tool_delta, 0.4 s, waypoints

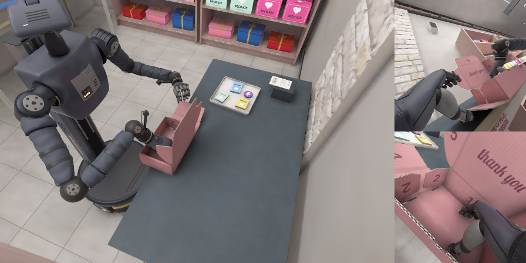R -141 970 621, 4 99 10, 99 -3 -15, 80, tips 14 -2 124, 21 92 126, 4 93 125, -13 95 122, -28 95 107. L -77 909 882, 22 40 -89, -16 92 37, 81, tips 15 2 125, 21 -94 125, 4 -94 125, -12 -94 121, -27 -92 108. Base. Camera 987, 1 80 60, 100 -1 0

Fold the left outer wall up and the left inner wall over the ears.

R498498512501500500498t501503501i500500500m500501501r500500500l500500500 L510439507495501484499t500499499i500500500m500500500r500500500l499496499 B499500500
